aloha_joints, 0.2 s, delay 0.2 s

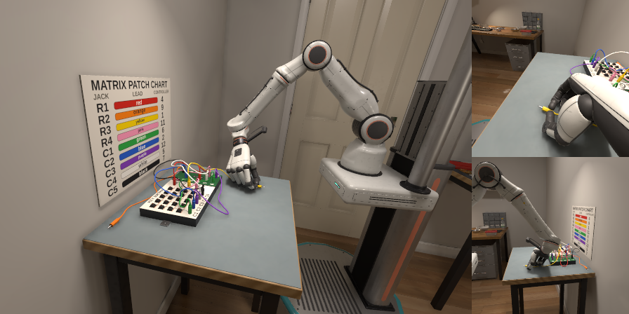R joints 10 42 102 -113 -81 102, 491 75 -2, -48 16 -86, 32 95 0, 0, tips 25 53 153, 26 78 155, 9 61 96, -14 58 86, -30 57 77. Torso joints 516. Base. Camera 587 861 413, 0 -94 -34, -100 -3 9
[0.182, 0.725, 1.788, -1.966, -1.405, 1.781, 0.00, 0.025, 0.053, 0.153, 0.026, 0.078, 0.155, 0.009, 0.061, 0.096, -0.014, 0.058, 0.086, -0.030, 0.057, 0.077, 0.516, 0.000, 0.000, 0.000]

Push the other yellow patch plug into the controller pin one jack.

[0.181, 0.719, 1.789, -1.965, -1.409, 1.787, 0.00, 0.028, 0.074, 0.142, 0.030, 0.057, 0.143, 0.009, 0.062, 0.091, -0.014, 0.059, 0.080, -0.030, 0.058, 0.073, 0.516, 0.000, 0.000, 0.000]
